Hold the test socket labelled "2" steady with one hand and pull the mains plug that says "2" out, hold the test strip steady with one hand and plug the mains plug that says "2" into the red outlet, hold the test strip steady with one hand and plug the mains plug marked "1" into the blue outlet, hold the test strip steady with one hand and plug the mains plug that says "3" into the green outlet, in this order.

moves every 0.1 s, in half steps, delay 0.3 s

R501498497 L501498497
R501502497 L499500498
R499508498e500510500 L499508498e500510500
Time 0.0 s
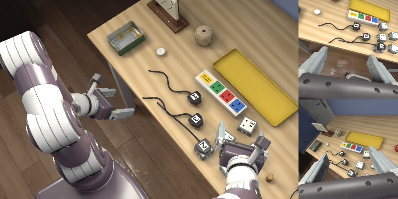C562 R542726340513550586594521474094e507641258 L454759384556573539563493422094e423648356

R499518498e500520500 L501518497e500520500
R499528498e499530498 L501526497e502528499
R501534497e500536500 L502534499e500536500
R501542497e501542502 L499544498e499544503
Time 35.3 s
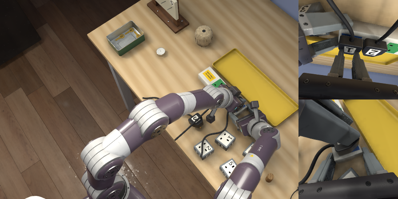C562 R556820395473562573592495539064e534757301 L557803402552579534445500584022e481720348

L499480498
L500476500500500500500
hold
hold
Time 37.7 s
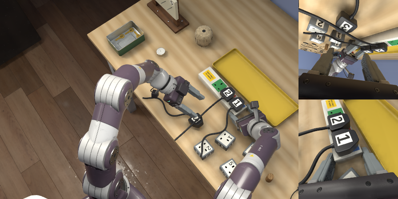C562 R556820395473562573592495539063e534756301 L517794392568564464547500588066e458709364

L492512508502530499500
L496506502
L497502499500504500500
L499500498
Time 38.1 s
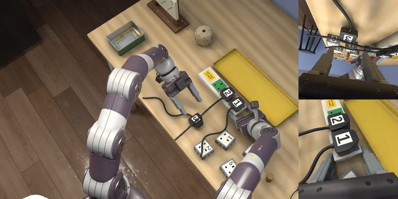C562 R556820395473562573592495539063e534756301 L512798394546566441579500562066e463720376

hold
L501502497
L500514496
L502530490502500499500
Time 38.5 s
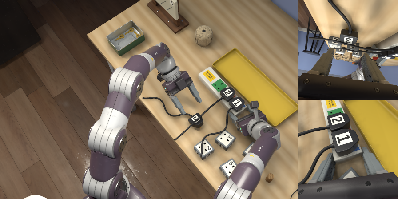C562 R556820395473562573592495539063e534756301 L512799394544565439581500559066e464722377

L505546482
L509552476502502499500
L513542475
L513528479
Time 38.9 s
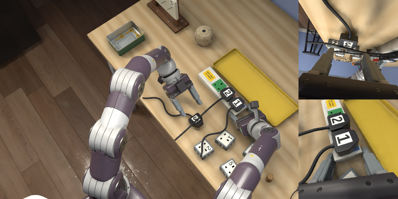C562 R556820395473562573592495539063e534756301 L512804393545566439581500559066e464723378

L507512486
hold
hold
L501500497501500502460
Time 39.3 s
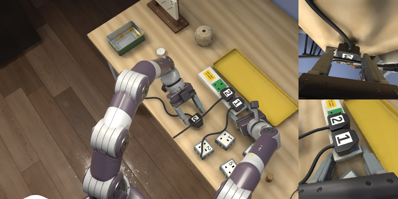C562 R556820395473562573592495539063e534756301 L515812388544566439581499558066e467727378

L501500497501500502460
L499498498500500500460
L499498498500500500490
L499498498500500500490
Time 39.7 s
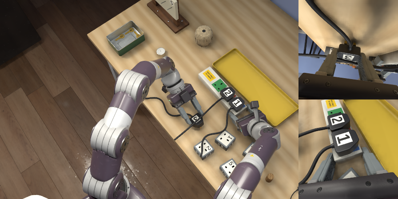C562 R556820395473562573592495539063e534756301 L515812388544566439581499558049e467727378

L499498498500500500490
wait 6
L501498497
hold
hold
hold
L492492508
L483484521
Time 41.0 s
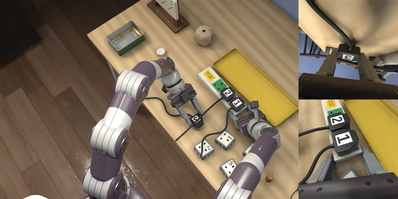C562 R556820395472562573592495539063e534756301 L515812388544566439581500558049e467727378

L475464533
L474446540
L488434536506492504500
L504436529508480508500
L522448525512466512500
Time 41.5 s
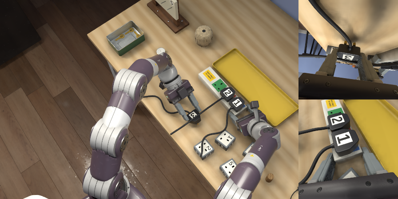C562 R556820395472562573592495539063e534756301 L512809392544566439581500558049e465726379

L531464526513454514500
L536472528514448516500
L540474530512444517500
L540476530508444514500
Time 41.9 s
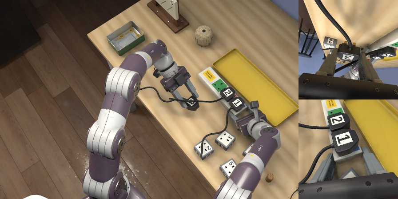C562 R556820395472562573592495539063e534756301 L512796400548572450572500570049e462718375

L542476531505442511500
L542480531502442505500
L542486531501442502500
L542492531502442499500
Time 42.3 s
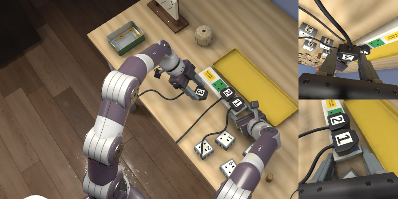C562 R556820395472562573592495539063e534756301 L520791406555580477538500592049e462709366

L540498530503442501500
L535506528501440502500
L531514526500442500500
L527526521502448499500
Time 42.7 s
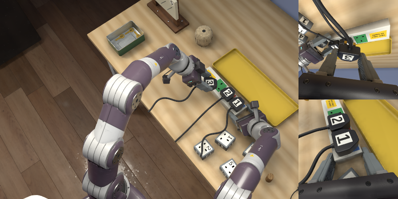C562 R556820395472562573592495539063e534756301 L530788414557582502495501600049e465706361

L522532519503458501500
L516534512503474501500
L511530506
L504518500500498500500
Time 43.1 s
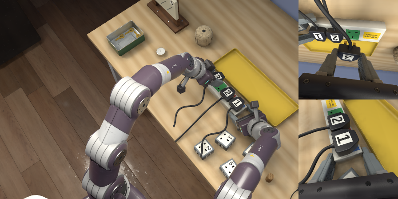C562 R556820395473562573592495539063e534756301 L537791420551582525455501589049e471706359

hold
hold
hold
hold
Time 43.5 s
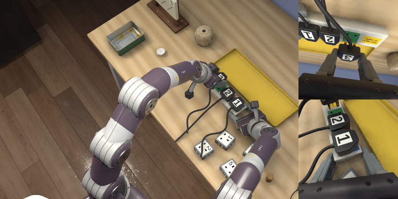C562 R556820395473562573592495539063e534756301 L539797422548582532444500583049e475710360

hold
L498508501502500499500
L499520503
L499524503
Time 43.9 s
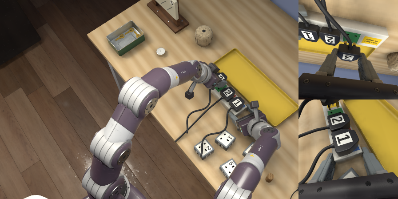C562 R556820395473562573592495539063e534756301 L539797422548582532444500583049e475710360

L497522499
L499518498
L499516498
L499510498
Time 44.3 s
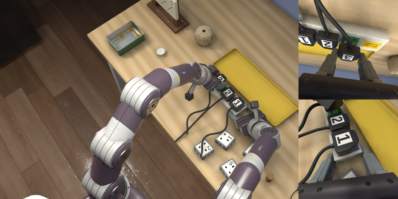C562 R556820395473562573592495539063e534756301 L539801423548582532444500583049e476712361

hold
hold
hold
L499500498500500500511
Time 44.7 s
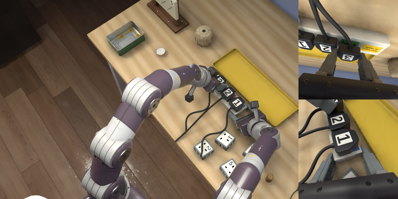C562 R556820395473562573592495539063e534756301 L539804423549581532445500583049e476714362

L502496499
L512484508
L522474514
L517480510
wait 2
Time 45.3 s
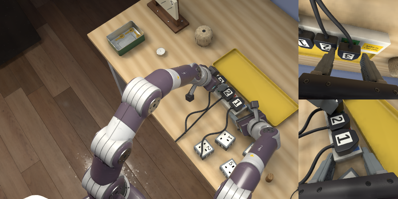C562 R556820395473562573592495539063e534756301 L540803423549581532445500583060e477714363

hold
hold
L499498498500500500462
hold
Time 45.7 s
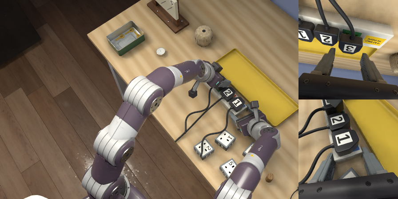C562 R556820395473562573592495539063e534756301 L543800425548581532445500583060e478713363

hold
hold
L499500498
L498510496
L500520496
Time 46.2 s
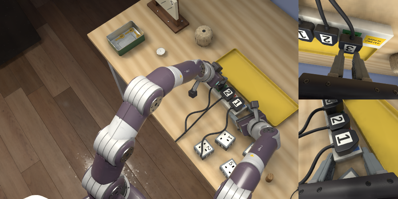C562 R556820395473562573592495539063e534756301 L543800425548581532445500583022e477713363

L500526496
L498534495497502503500
L498538495
L497538493
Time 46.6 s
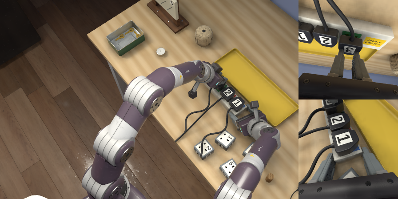C562 R556820395473562573592495539063e534756301 L543802425549581533444500583022e478714363

L497536493
L499526494
L500504496496500502500
L501482497498500501500
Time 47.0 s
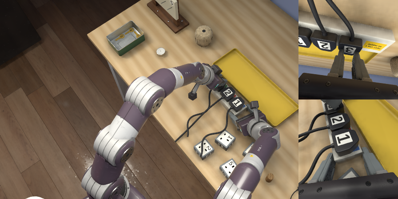C562 R556820395473563573592495539063e534757301 L543805425549581533445500583022e478716364

L502478499
L500482500
hold
hold
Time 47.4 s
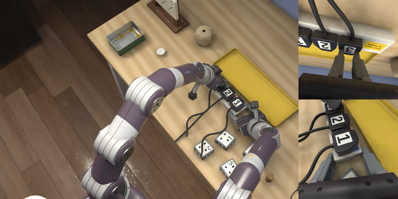C562 R556820395473562573592495539063e534756301 L543804425549581532445500583022e478715364

R499502498500500500500 L499484498
R499500498500500500513 L498466496500500500540
R499498498 L496444495500500500540
L492426492500500500540
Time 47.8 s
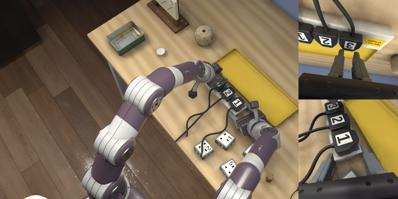C562 R556820395473562573592495539063e534756301 L543802425549581532445500583022e478714363

R501490488 L483414486500500500518
R505476478 L477414484
R508454468 L480432485
R510436467500500500504 L487456490
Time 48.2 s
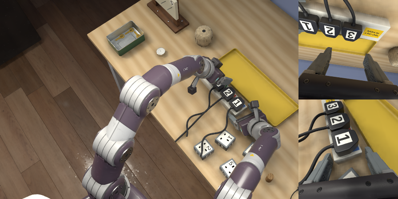C562 R556820396473563573592495539076e534756301 L542791424549581532445500583076e475708360

R507426471500500500500 L493480494
R506420475
R509418470
R510420463
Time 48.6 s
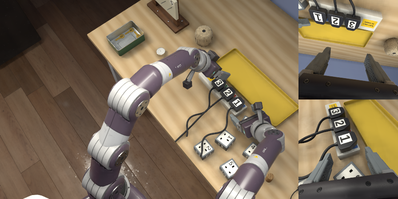C562 R558811390473562574592495538081e535746297 L538777422549581532445500583080e469701354

R509440465
R505460476
R503480488
hold
